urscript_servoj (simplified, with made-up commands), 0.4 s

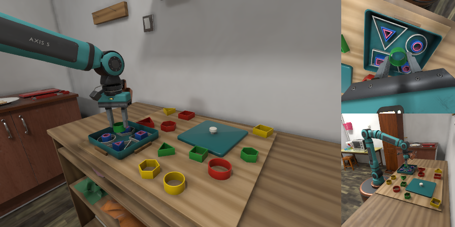R joints -3 -7 116 0 70 -33, 571 28 92, 0 -1 -100, -60 80 -1, 45. Base. Camera 304 -543 340, 65 68 -34, 71 -70 -5
servoj([-0.0570, -0.1177, 2.0251, -0.0077, 1.2291, -0.5816])
rq_move(151)
set_base([0.000, 0.000, 0.0000])

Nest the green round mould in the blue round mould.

servoj([-0.1638, -0.1637, 2.0904, -0.0011, 1.2132, -0.4771])
rq_move(158)
